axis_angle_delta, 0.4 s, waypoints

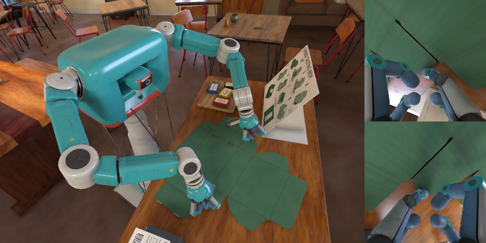R 588 -204 15, 32 -1 -95, 95 0 32, 8, tips 0 -3 125, 19 0 91, 0 19 91, -20 0 91. L 585 183 15, 32 1 -95, -95 1 -32, 8, tips 0 2 124, 20 0 91, 0 -19 91, -19 0 91. Base. Camera 768 -484 719, -49 56 -67, 79 60 -8

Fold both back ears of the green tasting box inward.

right position: 0.1 1.8 3.4; rotation: 0.06 1.00 0.05 10.4; gripper: 1.1; thumb: 0.0 -0.2 0.1; index: 0.0 0.0 0.0; middle: 0.0 0.0 0.0; ring: 0.0 0.0 0.0
left position: 0.3 -1.7 3.3; rotation: -0.02 1.00 -0.05 10.3; thumb: 0.0 0.1 0.1; index: 0.0 0.0 0.0; middle: 0.0 0.0 0.0; ring: 0.0 0.0 0.0
base: 0.0 0.0 0.0
